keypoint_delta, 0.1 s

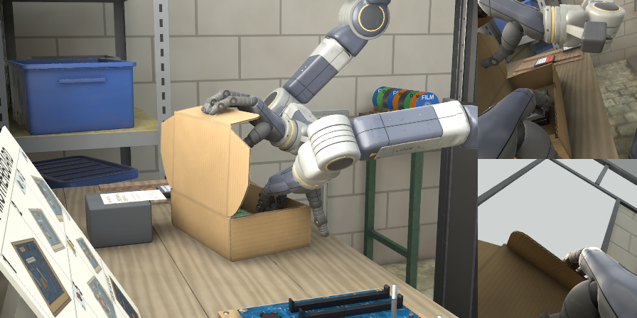R -36 163 1106, -83 28 -48, -24 -96 -15, 62, tips 15 10 124, 21 86 125, 4 86 126, -13 86 122, -28 84 110. L 107 316 1073, 13 92 37, 63 20 -75, 96, tips 15 12 123, 21 -106 124, 4 -106 125, -13 -107 122, -28 -104 102. Base. Camera 1186, 0 19 98, 100 1 0

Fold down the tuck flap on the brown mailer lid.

R505491504523529512503547502t500500500i500499500m500498500r500499500l499498500 L500500500500500500500500500i500500500 B500500500
